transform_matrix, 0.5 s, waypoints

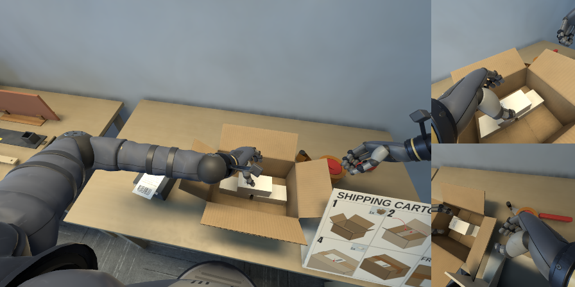R 498 -319 223, -47 60 -65, 86 14 -49, 26, tips 15 26 125, 21 67 125, 4 67 125, -12 68 122, -27 70 109. L 459 -47 172, 3 -48 -88, -98 14 -11, 73, tips 15 -3 125, 21 -91 126, 4 -91 126, -13 -91 122, -27 -90 109. Base. Head 12 53. Camera 123 15 733, 59 12 -80, 20 -98 0
right matrix: 0.209 0.860 -0.465 0.498 0.785 0.137 0.605 -0.319 0.584 -0.491 -0.646 0.223; gripper: 0.026; thumb: 0.015 0.026 0.125; index: 0.021 0.067 0.125; middle: 0.004 0.067 0.125; ring: -0.012 0.068 0.122; little: -0.027 0.070 0.109
left matrix: -0.175 -0.984 0.033 0.459 -0.868 0.139 -0.477 -0.047 0.464 -0.112 -0.878 0.172; gripper: 0.073; thumb: 0.015 -0.003 0.125; index: 0.021 -0.091 0.126; middle: 0.004 -0.091 0.126; ring: -0.013 -0.091 0.122; little: -0.027 -0.090 0.109
base: 0.000 0.000 0.000
head: 0.203 0.919

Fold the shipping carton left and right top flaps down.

right matrix: 0.209 0.860 -0.465 0.498 0.785 0.136 0.604 -0.319 0.583 -0.491 -0.647 0.223; index: 0.022 0.068 0.126; middle: 0.004 0.068 0.125
left matrix: -0.422 -0.885 0.196 0.472 -0.867 0.330 -0.373 -0.025 0.266 -0.327 -0.907 0.190; gripper: 0.086; thumb: 0.015 0.004 0.125; index: 0.021 -0.097 0.126; middle: 0.004 -0.098 0.126; ring: -0.013 -0.098 0.122; little: -0.028 -0.098 0.106
